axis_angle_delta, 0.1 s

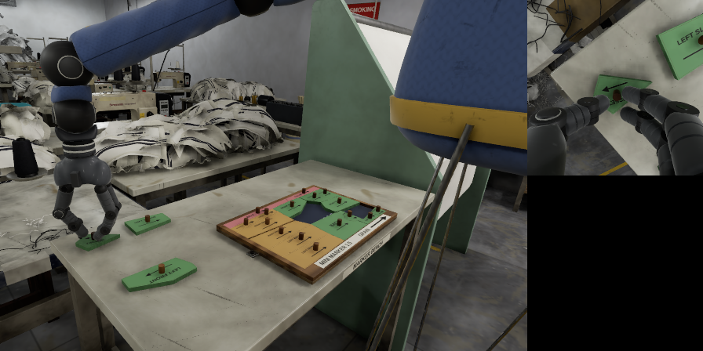R 765 237 41, -1 0 -100, -64 -76 0, 14, tips 0 -19 176, 15 18 178, -15 18 178. Base. Camera 47 505 427, 59 -73 -33, -76 -64 5

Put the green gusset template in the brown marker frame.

position: 0.1 0.0 -0.6; rotation: 0.09 -0.99 -0.10 0.1; gripper: 1.0; thumb: 0.0 0.3 0.0; index: 0.0 -0.1 0.0; middle: 0.0 -0.1 0.0
base: 0.0 0.0 0.0
